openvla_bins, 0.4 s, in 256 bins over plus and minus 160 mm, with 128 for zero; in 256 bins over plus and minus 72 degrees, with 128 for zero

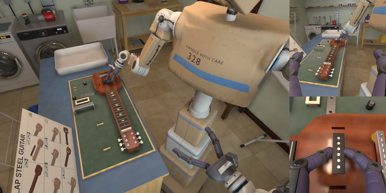R -280 -120 1254, -59 70 39, -36 -67 65, 15, tips 0 -15 145, 0 17 146. L 167 151 573, -54 -55 64, 84 -39 37, 126, tips 0 75 146, 0 -74 147. Base. Camera 888, -1 -70 -71

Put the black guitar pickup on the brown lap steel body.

130 131 132 127 126 130 0 128 128 128 128 128 128 128 128 128 128 128 128 255 128 128 128 128 128 128 128 128 128
